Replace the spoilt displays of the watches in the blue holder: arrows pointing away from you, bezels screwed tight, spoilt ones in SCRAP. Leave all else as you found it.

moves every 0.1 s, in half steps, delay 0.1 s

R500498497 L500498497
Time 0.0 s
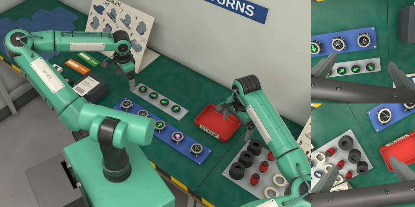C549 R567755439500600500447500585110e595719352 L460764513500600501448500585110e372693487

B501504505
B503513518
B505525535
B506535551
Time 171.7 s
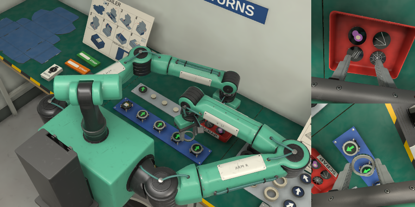C549 R524777447500600500412500453049e595727387 L562796490500600501422500563053e470731518

L391498559499490501500e407492577
L392500558499490501500e408492567
L392498558499490501500
L392498558499490501500
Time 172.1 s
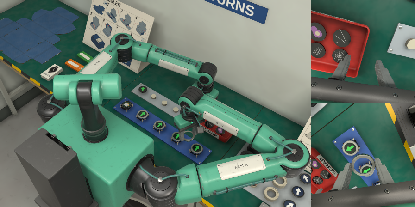C549 R524777447500600500412500453049e595727387 L541795503501600500418501557053e450729534

L393498561499488501500
L394498559500488500500e398494541
L392498558501490501500
L394498556500490503500
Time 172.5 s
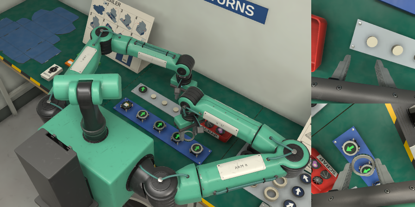C549 R524777447500600500412500453049e595727387 L519795515501600501414501550053e427728543

L394500556499490501500
L394500559499490501500e391502515
L394500559500490500500e390500508
L395498558500490500500e387502503
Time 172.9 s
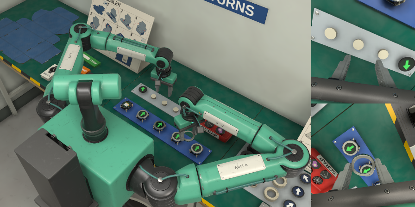C549 R524777447500600500412500453049e595727387 L497795528501600500410500544053e403729547

L401498555500490500500
L425498541500492503500
L452498524500494503500
L480498509
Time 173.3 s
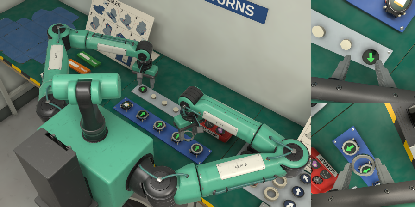C549 R524777447500600500412500453049e595727387 L479795539501600500408500538053e386730547

L493498502500498500500
hold
hold
hold
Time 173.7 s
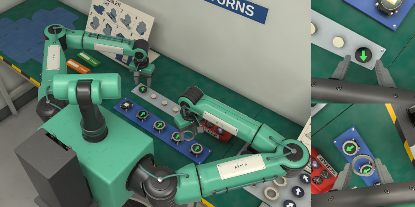C549 R524777447500600500412500453049e595727387 L477795539500600500407500537053e385730546

hold
L503498497
hold
L501498496
hold
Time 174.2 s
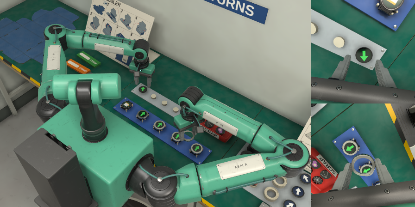C549 R524777447500600500412500453049e595727387 L478795539500600500407500537053e385730546

hold
hold
L497512500
L497524500
L496530502
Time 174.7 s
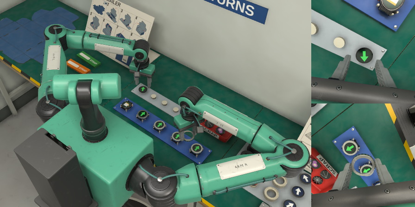C549 R524777447500600500412500453049e595727387 L477797539500600500407500537053e385731547

L497524500
L497520500
L499512499
L499508499
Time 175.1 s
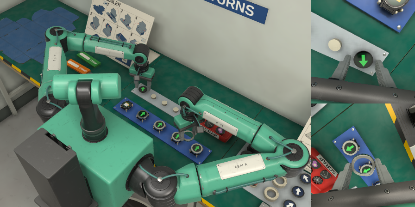C549 R524777447500600500412500453049e595727387 L477802540500600500407500537053e385733547

hold
hold
L500498497500500500496
hold
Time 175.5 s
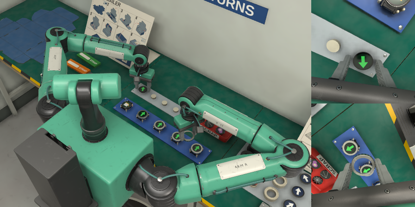C549 R524777447500600500412500453049e595727387 L477803540500600500407500537053e385734547

hold
L499498499500500500496
hold
L499498499500500500496
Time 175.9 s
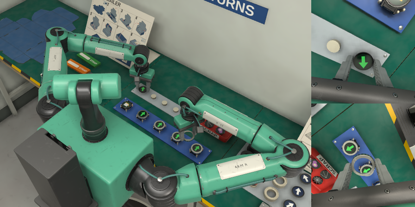C549 R524777447500600500412500453049e595727387 L477803540500600500407500537045e385734547

hold
L500498500500500500496
hold
L500498497
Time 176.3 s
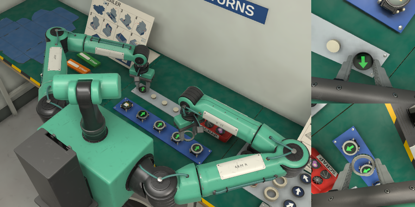C549 R524777447500600500412500453049e595727387 L477803540500600500407500537042e385734547

hold
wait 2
L499492499
L497484497500502500500
L493474487500510500500e496486499
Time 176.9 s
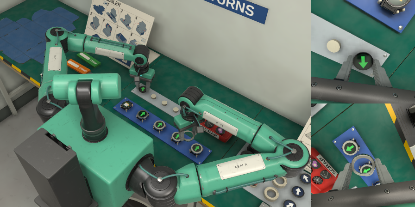C549 R524777447500600500412500453049e595727387 L477802540500600500407500537042e385733547

L482466472500518500500e487482496
L468454447500530500500e473480494
L454450423500538500500e464482491
L448458412500544500500e464486491
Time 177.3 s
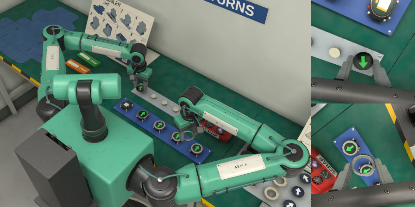C549 R524777447500600500412500453049e595727387 L472795532501600500414500552042e379729545

L450474414499544501500e472492492
L460488434499536501500e484496493
L476494458499524501500
L488496480500514500500
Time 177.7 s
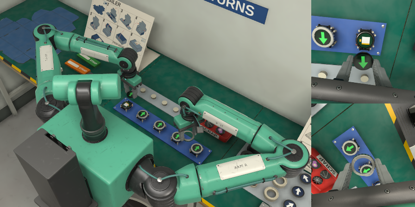C549 R524777447500600500412500453049e595727387 L463790517500600500432500573042e374728544

L496498493
L498500496
hold
hold
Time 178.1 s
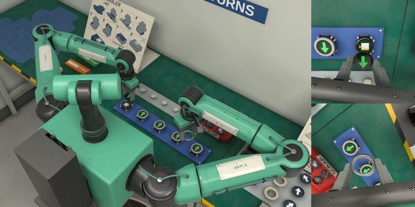C549 R524777447500600500412500453049e595727387 L462790515501600500435500576042e374728544

L496506496
L491516492
L488524489500498500500
L486526486
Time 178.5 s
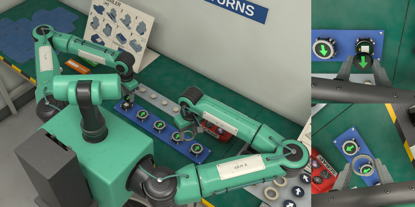C549 R524777447500600500412500453049e595727387 L461793514500600500435500576042e373729544

L487526488
L490524490
L494520494
L497514497
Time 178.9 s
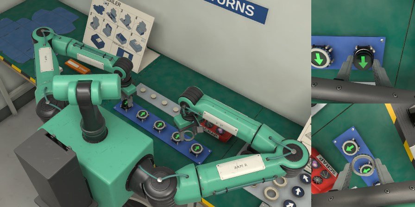C549 R524777447500600500412500453049e595727387 L459799512500600500434500575042e372732544

L499510499
L499506499
hold
L500500497
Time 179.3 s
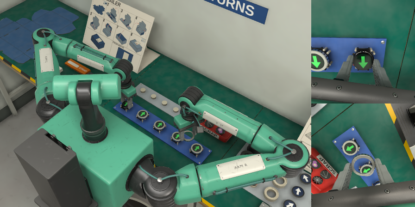C549 R524777447500600500412500453049e595727387 L459800512500600501434500575042e372733544

hold
hold
L499500499500500500511
hold
hold
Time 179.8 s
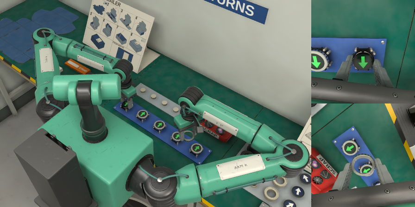C549 R524777447500600500412500453049e595727387 L459800512500600501434500575053e372733544

hold
R493498504 L500494497
R481498517500498500500 L500486497
R456498541500494500500 L493478504
R428498567500492500500 L481470515500498500500
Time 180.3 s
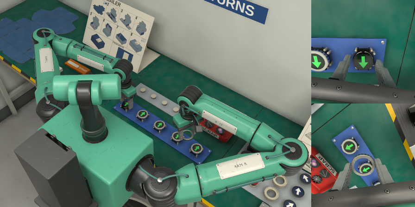C549 R521777450500600500412500452049e593727395 L459799512500600501434500575053e371732544

R409500584500490500500e447488637 L457458534500494500500
R400500590500490500500e435488637 L432442557500492500500
R400498590503490500500e427488626 L415432569500492500500
R402498589503492500500 L411426573500492500500
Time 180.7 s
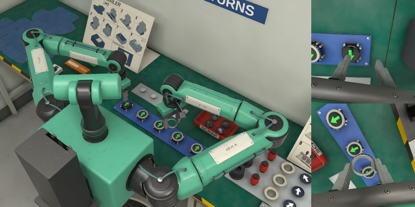C549 R503777468500600499416500446049e581724423 L448789522500600500431500573053e354731536

R405500589501492501500 L411436573500492500500
R406504590501490501500 L413458574500492500500
R406510590501490501500 L411478576501492501500
R406518590503490500500 L410488574500492503500
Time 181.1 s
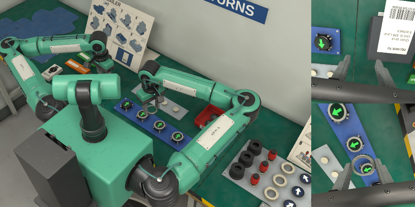C549 R483777487500600499420500441049e562725445 L429778538501600500427501569053e336735525

R406534590503490500500e397514576 L424492563500492503500
R406556590503490500500 L447496544501494501500
R421564577503490500500 L472498523
R446558551501490501500 L490498507
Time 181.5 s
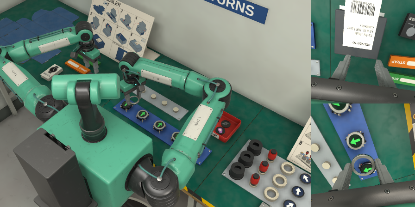C549 R462786506501600499424500435049e541730460 L415777550501600500424501565053e329738518

R472542526501492501500
R492530509501494501500
R499516501503496500500
hold
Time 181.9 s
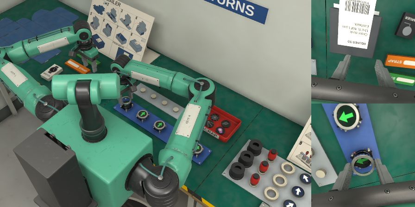C549 R457795511500600500428500431049e536734462 L415777550500600500424500565053e329738518

hold
hold
hold
R504510498
R506522497
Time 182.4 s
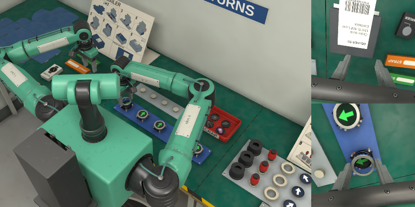C549 R457795512500600500428500431049e536734462 L415777550500600500424500565053e329738518

R503524497500498500500
R500516497
R500508497
R501506499500504500500
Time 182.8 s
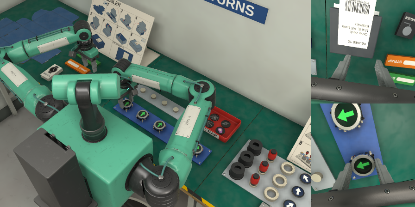C549 R457800512500600500429500430049e537737462 L415777550500600500424500565053e329738518

R503502497500520500500
R503502497500542500500
R501502499500574500500
R501502499500604500500
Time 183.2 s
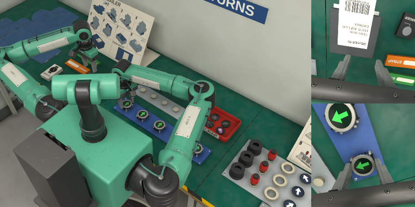C549 R457800512500600500416500446049e537737462 L415777550500600500424500565053e329738519

R501502499501620499500
R501502499501622499500
R501502499501622499500
R501502499500622500500
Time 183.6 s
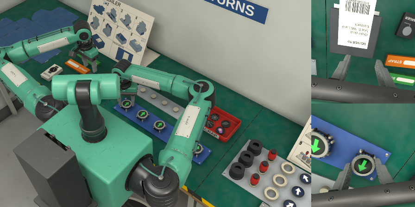C549 R457800512500600500404500527049e536736462 L415777550500600500424500565053e329738519

R501502499500622500500
R501502499501624499500
R501502499501624499500
R501502499500622500500
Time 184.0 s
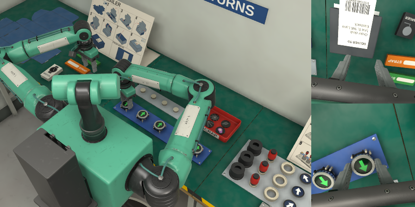C549 R457800512500600500460500592049e536734462 L415777550500600500424500565053e329738519

R501502499500622500500
R501502499501622499500
R500502497501622499500
R501502496500622500500
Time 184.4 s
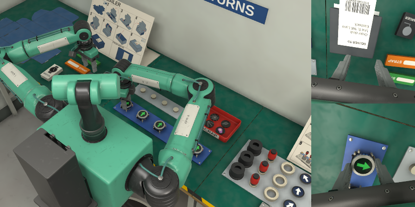C549 R457800512500600500545500589049e536733462 L415777550500600500424500565053e329738519

R501500496500624500500
R501500496500624500500
R500502497500622500500
R500500497500620500500
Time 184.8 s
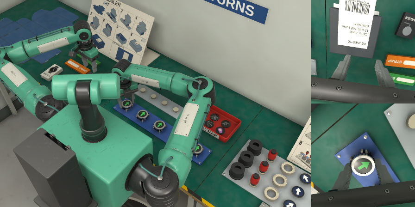C549 R457800512500600500598500521049e536731462 L415777550500600500424500565053e329738519

R500500497500622500500
R500500497500622500500
R500500497500622500500
R500500497500622500500e494484500
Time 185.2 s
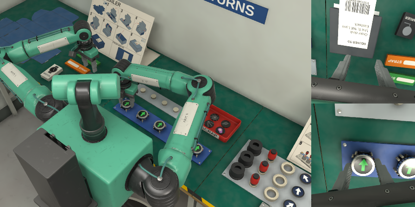C549 R457801512500600500579500438049e535728462 L415777550500600500424500565053e329738519

R500500497500622500500
R501500499500616500500
R501500499500596500500
R501500499501570499500
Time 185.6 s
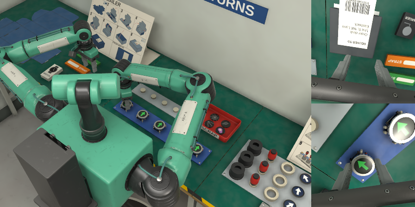C549 R457801512500600500506500400049e534725462 L415777550500600500424500565053e329737518

R500500497501540499500
hold
hold
hold
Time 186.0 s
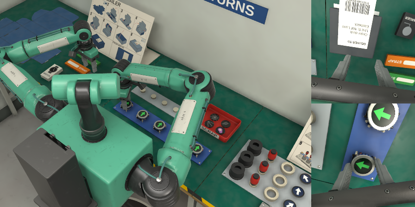C549 R457801512500600500480500402049e534724462 L415777550500600500424500565053e329737518

R500498497500500500500
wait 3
R500498497500500500510
R500498497500500500508
hold
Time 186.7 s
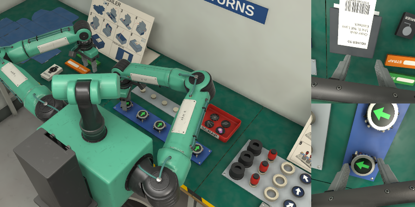C549 R457801512500600500480500402057e534724462 L415777550500600500424500565053e329737518

hold
R501498499501480501500
R501500499501436501500
R503500497500398500500
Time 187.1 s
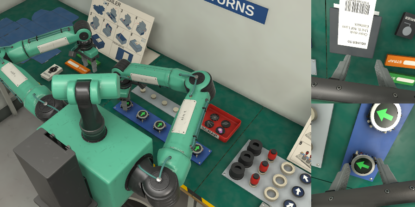C549 R457801512500600500500500400057e534725462 L415777550500600500424500565053e329737518

R500500497500382500500
R500498497500380500500
R500498497500380500500
R501498499500380500500
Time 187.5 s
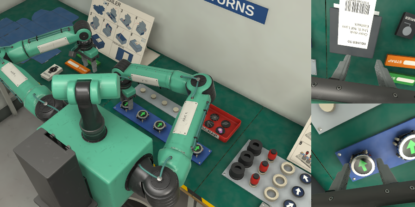C549 R457801512500600500576500435057e535728462 L415777550500600500424500565053e329737518

R501498499500378500500
R500498497500378500500
R500498497501380501500
R500498497501380501500
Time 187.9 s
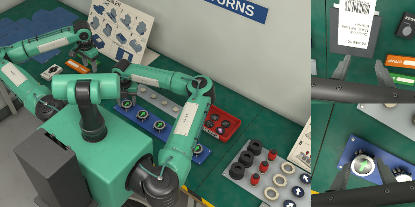C549 R457801512500600500598500517057e536731462 L415777550500600500424500565053e329737518

R501498496500380500500
R500498497500380500500
R500498497500380500500
R501498499500380500500
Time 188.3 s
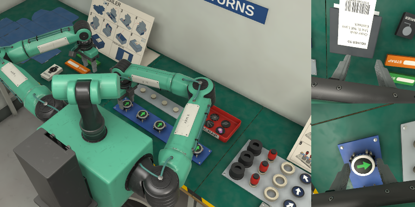C549 R457801512500600500550500587057e536733462 L415777550500600500424500565053e329737518

R500498497500380500500
R500498497500380500500
R500498497500378500500
R500498497500388500500
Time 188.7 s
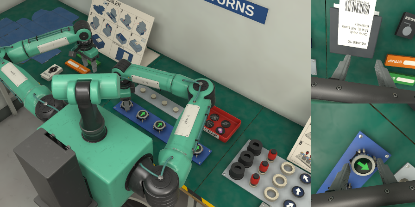C549 R457801512500600500465500594057e536735462 L415777550500600500424500565053e329737518

R500500497500414500500
R500500497500444500460
R501498499500474500460
R501496499500492500460
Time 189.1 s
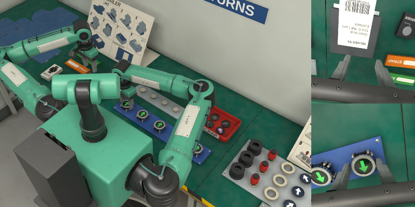C549 R457801512500600500428500569049e536735462 L415777550500600500424500565053e329737518

R501498499500500500490
R500498497500510500490
R500498497500536500490
R500498497500566500500
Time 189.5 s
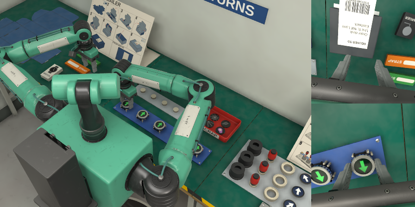C549 R457801512500600500436500577049e536735462 L415777550500600500424500565053e329737518

R500498497500592500500
R500498497501606501500
R500498497503610500500
R501498496501612499500
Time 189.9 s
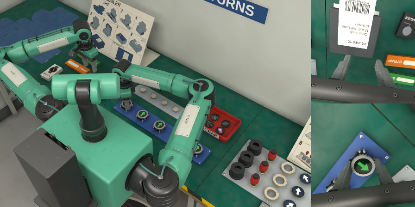C549 R457801512500600500502500600049e536734462 L415777550500600500424500565053e329737518

R501498496500612500500
R500498497500612500500
R501498499500612500500
R501498499500612500500
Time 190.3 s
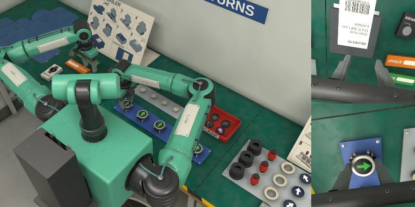C549 R457801512500600500574500567049e536733462 L415777550500600500424500565053e329737518

R501498499500612500500
R500498497501612499500
R501498496501612499500
R501498496500612500500
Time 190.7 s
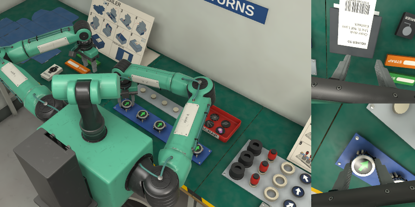C549 R457801512500600500600500492049e536731462 L415777550500600500424500565053e329737518

R500498497500612500500e494484500
R500498497500612500500
R500498497500612500500
R501498499500608500500
